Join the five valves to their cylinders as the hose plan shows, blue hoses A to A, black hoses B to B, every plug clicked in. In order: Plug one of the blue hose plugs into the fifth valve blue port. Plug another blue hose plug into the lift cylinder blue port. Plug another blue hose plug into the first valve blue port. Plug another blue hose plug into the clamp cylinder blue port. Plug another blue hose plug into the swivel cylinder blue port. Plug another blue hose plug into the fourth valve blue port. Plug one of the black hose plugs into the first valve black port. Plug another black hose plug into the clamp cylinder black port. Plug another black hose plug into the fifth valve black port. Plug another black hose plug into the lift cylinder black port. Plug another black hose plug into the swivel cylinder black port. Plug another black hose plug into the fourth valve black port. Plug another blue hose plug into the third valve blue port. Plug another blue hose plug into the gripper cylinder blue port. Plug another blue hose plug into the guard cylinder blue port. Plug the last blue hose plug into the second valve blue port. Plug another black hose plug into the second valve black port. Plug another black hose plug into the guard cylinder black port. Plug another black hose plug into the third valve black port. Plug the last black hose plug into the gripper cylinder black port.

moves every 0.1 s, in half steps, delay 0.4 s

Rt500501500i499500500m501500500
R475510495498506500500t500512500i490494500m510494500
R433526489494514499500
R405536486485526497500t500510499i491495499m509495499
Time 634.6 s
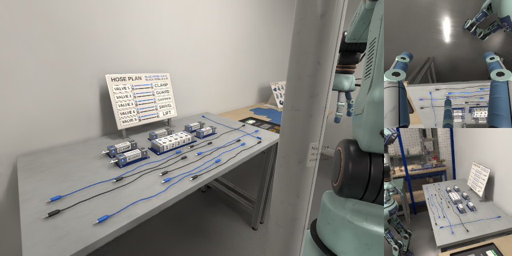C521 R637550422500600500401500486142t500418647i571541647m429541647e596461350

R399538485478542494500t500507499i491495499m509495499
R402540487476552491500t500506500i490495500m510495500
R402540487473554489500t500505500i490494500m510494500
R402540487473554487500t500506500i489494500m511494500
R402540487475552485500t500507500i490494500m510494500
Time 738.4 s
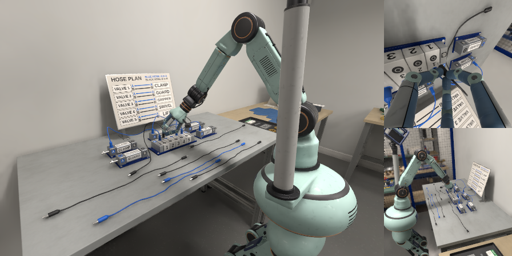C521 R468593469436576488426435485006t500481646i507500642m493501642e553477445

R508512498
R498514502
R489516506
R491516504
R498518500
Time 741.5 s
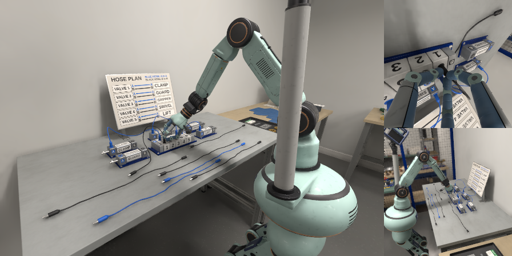C521 R470601469436576489426435484006t500481646i506502643m493503642e549481448

hold
Ri512510504m489510505
R502498500i514512505m487512506
R519464502i515513505m485513506
R538424507498502498500i506505502m493505502
R538400505487510496500i499499500m500499500
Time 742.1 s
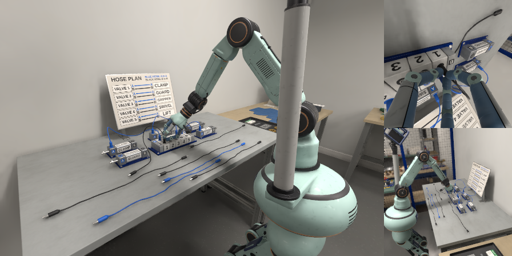C521 R469600469436576489425435484005t500481646i506501643m493501642e550481448

R523396504476518493500i497497499m503497499
R506402501463528489500i497497499m503497499
R497408495455536487500
R490416482452540483500i499499500
R481424467452540483500
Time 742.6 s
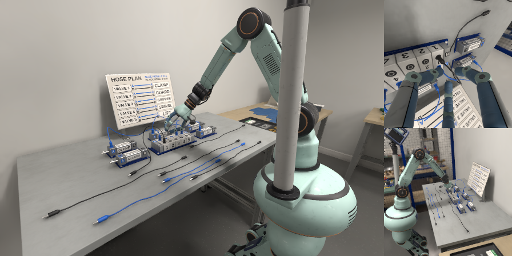C521 R475586470437576488424436489027t500481646i519512647m481512648e559472443

R467442449454540483500
R460464434453540481500
R455482427453540479500
R455494425453540479500
R455500425455540478500
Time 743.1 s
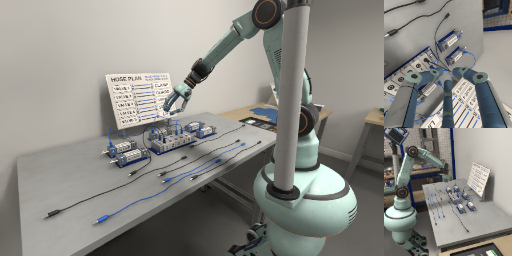C521 R474562466441578478422451538022t500481646i516509647m483509647e569466435

R454502423455540476500
R454504423456540476500
R457512427456540474500
R460530434458540474500
R466550443458540472500
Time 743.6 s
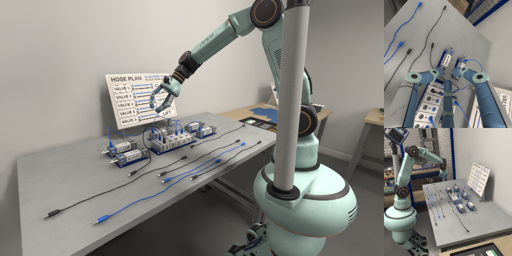C521 R463557446446577467439491578022t500481646i516509647m483509647e564467432

R476568460458538472500
R486580478459538469500
R492588491461538467500
R498588498461538469500
R498592502463538467500
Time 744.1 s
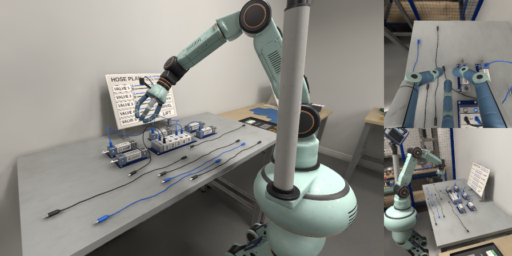C521 R452564427451575456475536590022t500481646i516509647m483509647e553472431

R500596502465534468500
R500602502473526475500
R500600502482516483500
R500562500
R502522500500502498500
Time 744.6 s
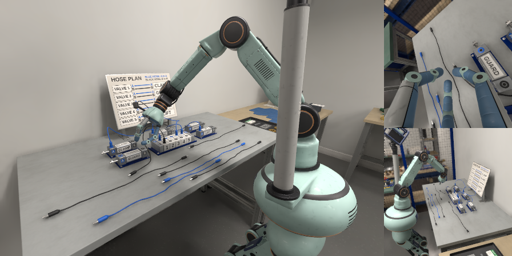C521 R450587424456572446522567571022t500481646i516509647m483509647e538484437

hold
hold
hold
R490526482500498500500
R481550465500496500500
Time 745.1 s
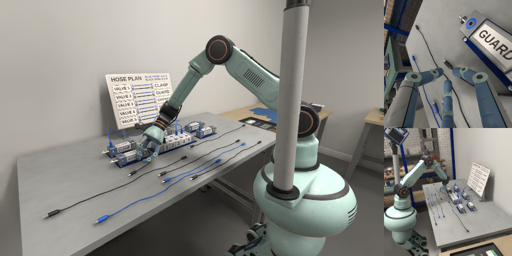C521 R450606424458569441540572556022t500481646i516509647m483509647e529496442

R481554467
R488542482
R496524493
R500512498
Ri500503501m500504501
